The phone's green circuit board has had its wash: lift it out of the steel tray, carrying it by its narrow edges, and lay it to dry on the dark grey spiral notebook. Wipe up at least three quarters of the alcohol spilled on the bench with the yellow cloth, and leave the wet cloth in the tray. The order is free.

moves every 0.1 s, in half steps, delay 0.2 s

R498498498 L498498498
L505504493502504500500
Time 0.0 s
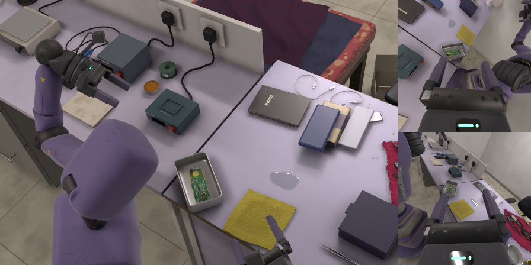C551 R495717362469507595585458531068e475755300 L428717451580550467482466408068e376743445

L515510486504510499495
L528520480506516499500
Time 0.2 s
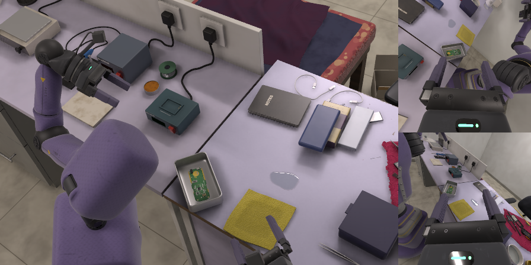C551 R495717362469507595585458531068e475755301 L428717450580550466481467408068e376743445

L537530474510524500492
L541536471512530499500
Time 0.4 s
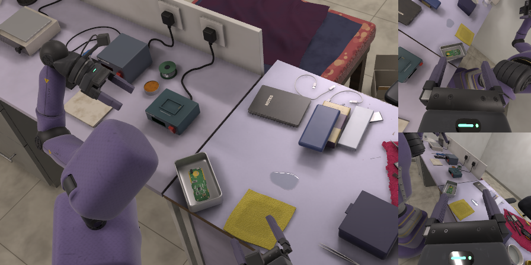C551 R495717362469507595585458531068e475755301 L432720448578550462476469408063e377744445

R497500497 L541538471512532497497
L537540474514532497500
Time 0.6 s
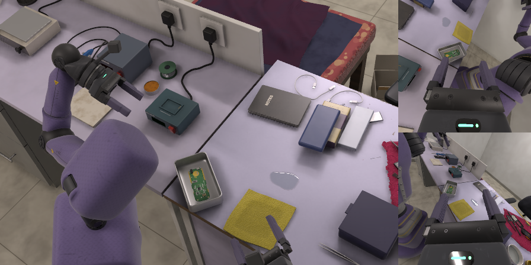C551 R495717362469507595585458531068e475755301 L436724445573552456465473410060e379746446

L533540474514532499497
L532538477514534499500
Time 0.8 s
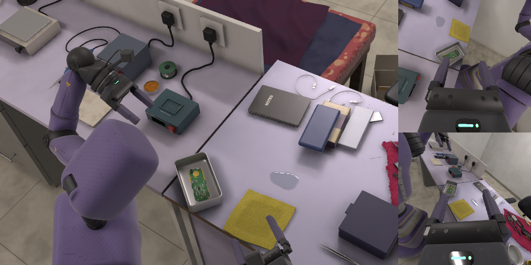C551 R495718362469507595585458531068e475755300 L441729442568554450454477414057e381748447

L530540477514534499500
L528540480514532499500e524502517
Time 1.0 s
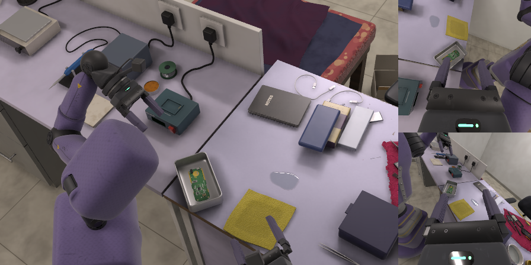C551 R495717362469507595585458531068e475755300 L445733440561556444443482420054e383748448

L526542480514532499495
L526542480514532499500
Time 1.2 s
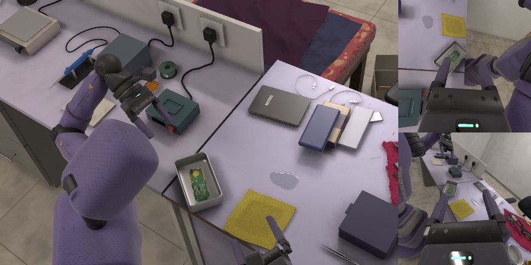C551 R495718362469507595585458531068e475755300 L448738438554559440433486427054e385748450

L524542480512532499500
L522546481512532499500
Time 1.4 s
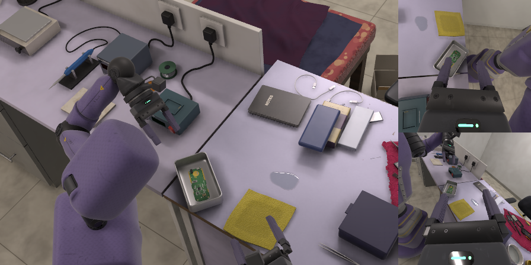C551 R495717362469507595585458531068e475755300 L451743436546562437424490435049e388748452

L523548483514532497500
L523550483514532497500e531490520
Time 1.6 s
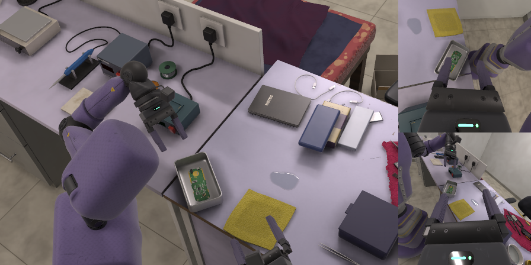C551 R495717362469507595585458531068e475755300 L454748433538565434417492445049e390746453

L523554485514532499497
L521558485514532499497
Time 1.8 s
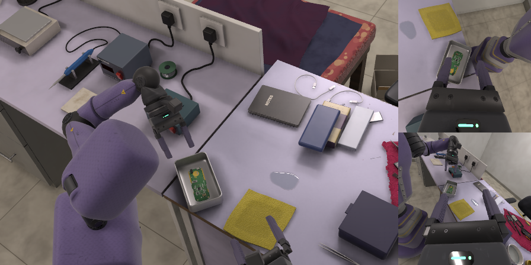C551 R495717362469507595585458531068e475755300 L457754432530568433410496456049e392746455

L519560486512530499500
L514552491510522498500e525460521
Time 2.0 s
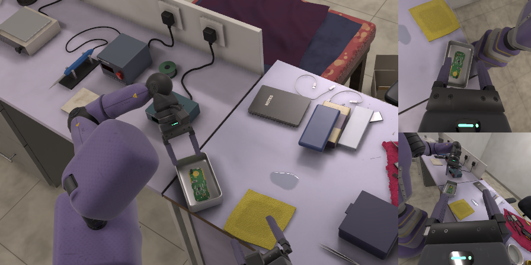C551 R495718362469507595585458531068e475755300 L460760430522571433406498467047e396743458

L507538494506512499500e516462515
L503522497504504499500e512474510
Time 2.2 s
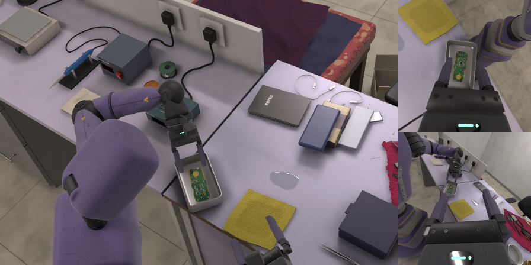C551 R495718362469507595585458531068e475755300 L462767429516573434403499476046e398739460

L500510498e510482506
L500504498e509490504
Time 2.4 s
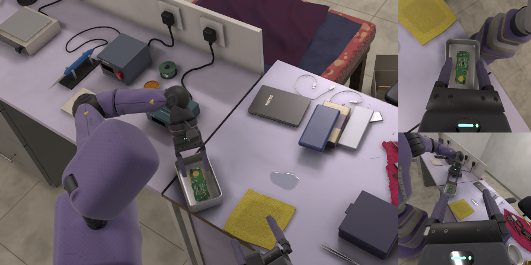C551 R495717362469507595585458531068e475755300 L462769429515574434402500478046e399736461

L500500498500500500500e507498503
L498498498
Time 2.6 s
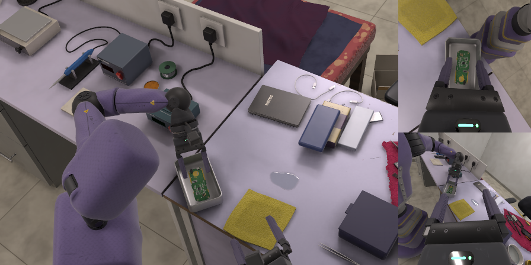C551 R495717362469507595585458531068e475755300 L463770429515574435402500478046e399736461

hold
hold
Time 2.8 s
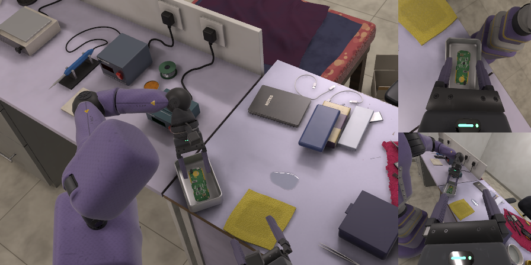C551 R495717362469507595585458531068e475755300 L463770429514574435402500478046e399736461

hold
hold
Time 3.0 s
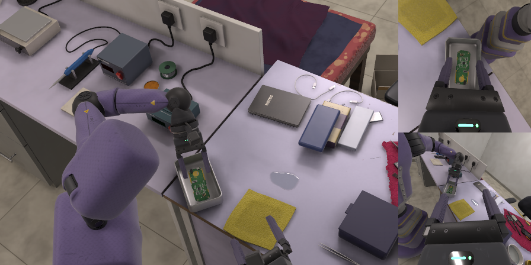C551 R495717362469507595585458531068e475755300 L463770429514574435402500478046e399736461

L497496497
hold
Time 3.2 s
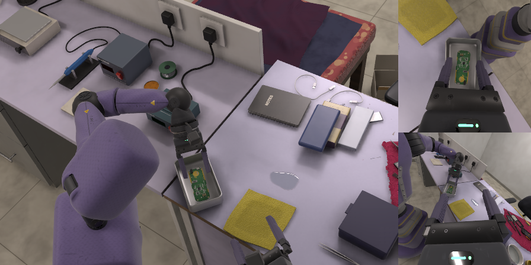C551 R495717362469507595585458531068e475755300 L463770429514574435402500478046e399736461

L497498497
hold
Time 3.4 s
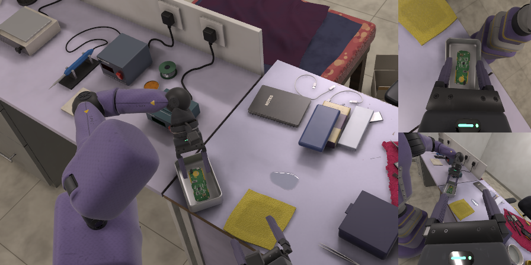C551 R495717362469507595585458531068e475755300 L462770428514574435402500478046e399736461

hold
L496518499
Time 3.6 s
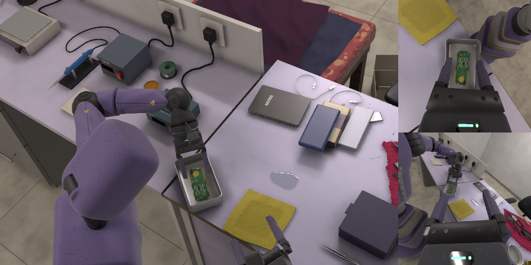C551 R495717362469507595585458531068e475755300 L462770428514574435402500478046e399736461

L496540499e505484505
L496550499e512476508
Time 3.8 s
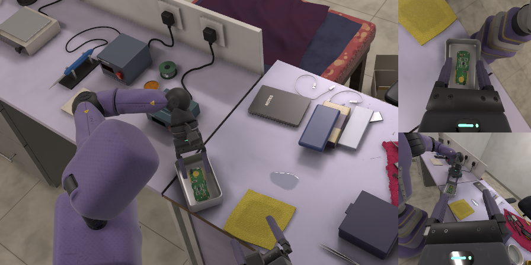C551 R495717362469507595585458531068e475755300 L462772428514574435402500478046e399736461

L498552498e516478509
L498542498e520484508
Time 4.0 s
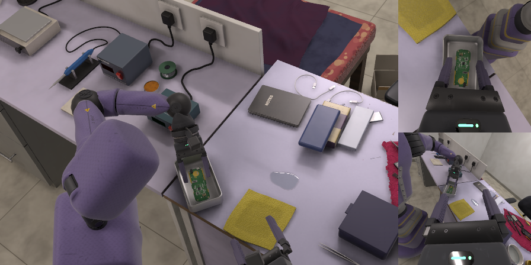C551 R495717362469507595585458531068e475755300 L462778428514574434402500478046e399734461

L498528500e516486507
L498518500
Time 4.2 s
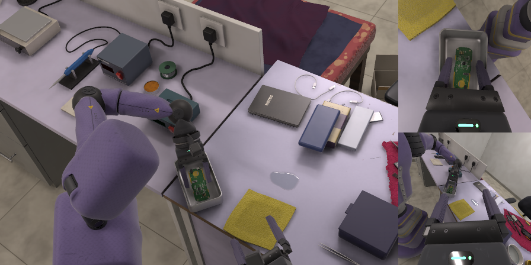C551 R495718362469507595585458531068e475755300 L462783428514574434402500478046e401732462

L498512498
hold
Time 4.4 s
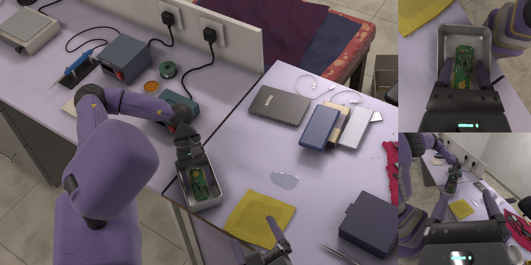C551 R495717362469507595585458531068e475755300 L462785429514574434402500478046e402731463

hold
hold
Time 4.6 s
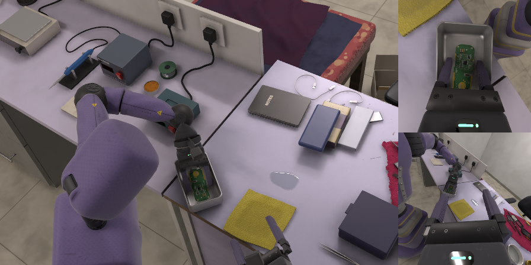C551 R495717362469507595585458531068e475755300 L462785429515574434402500478046e402731463

L498504498500500500495
hold
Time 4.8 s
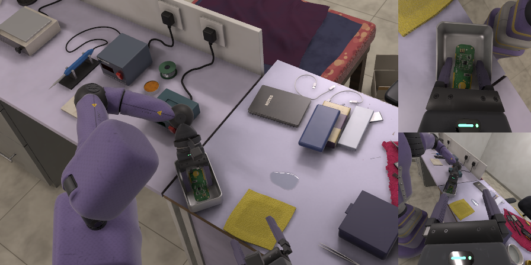C551 R495718362469507595585458531068e475755300 L462785429515574434402500478046e402731463

hold
L498504498502500500495
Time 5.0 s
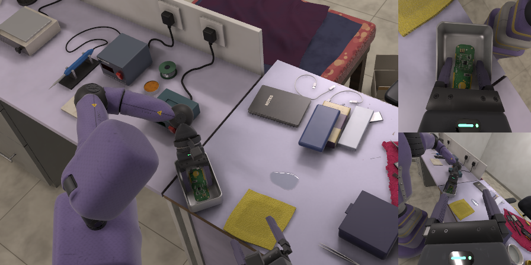C551 R495717362469507595585458531068e475755300 L462785429515574434402500478042e402731463

hold
L498504498500500500495
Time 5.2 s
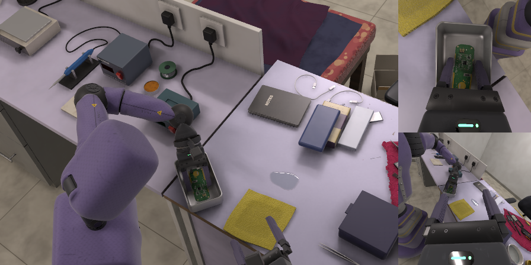C551 R495718362469507595585458531068e475755300 L462785429515574434402500478039e402731463

hold
hold
